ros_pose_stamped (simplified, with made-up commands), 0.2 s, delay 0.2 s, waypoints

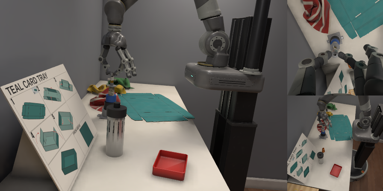R 518 4 226, 0 0 -100, -92 40 0, 18, tips 0 -22 176, 30 95 176, 0 19 178, -30 95 176. Camera 456 1182 405, -8 -97 -24, -100 6 8
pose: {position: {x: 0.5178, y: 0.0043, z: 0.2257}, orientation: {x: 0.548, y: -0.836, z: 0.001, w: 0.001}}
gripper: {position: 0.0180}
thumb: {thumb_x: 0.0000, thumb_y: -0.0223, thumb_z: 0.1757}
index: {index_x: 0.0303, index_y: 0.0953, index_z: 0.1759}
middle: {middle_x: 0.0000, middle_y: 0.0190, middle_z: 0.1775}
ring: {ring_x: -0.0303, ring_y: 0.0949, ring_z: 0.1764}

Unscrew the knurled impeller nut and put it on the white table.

pose: {position: {x: 0.5232, y: 0.0109, z: 0.2480}, orientation: {x: 0.547, y: -0.837, z: 0.001, w: 0.001}}
gripper: {position: 0.0038}
thumb: {thumb_x: 0.0000, thumb_y: -0.0109, thumb_z: 0.1717}
middle: {middle_x: 0.0000, middle_y: 0.0025, middle_z: 0.1714}
ring: {ring_x: -0.0303, ring_y: 0.0957, ring_z: 0.1759}
